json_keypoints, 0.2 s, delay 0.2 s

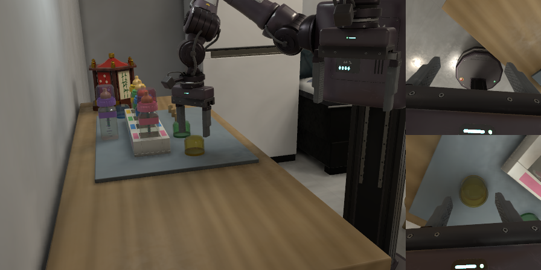R 411 -342 78, 0 0 -100, 6 -100 0, 72. L 501 104 230, 0 0 -100, 0 -100 0, 110. Base. Camera 1180 332 384, -73 -61 -30, -63 77 -3
{"right": {"points": [411.0, -342.8, 198.0, 408.8, -296.4, 78.2, 414.1, -388.2, 77.8]}, "left": {"points": [501.1, 103.6, 350.1, 500.9, 38.9, 230.0, 501.0, 168.9, 230.2]}, "base": [0.0, 0.0, 0.000]}

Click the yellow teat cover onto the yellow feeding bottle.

{"right": {"points": [411.9, -342.3, 165.5, 409.3, -296.8, 45.3, 414.5, -388.6, 45.6]}, "left": {"points": [501.6, 103.7, 349.8, 501.3, 38.8, 229.7, 501.3, 168.8, 229.9]}, "base": [0.0, -0.1, 0.000]}
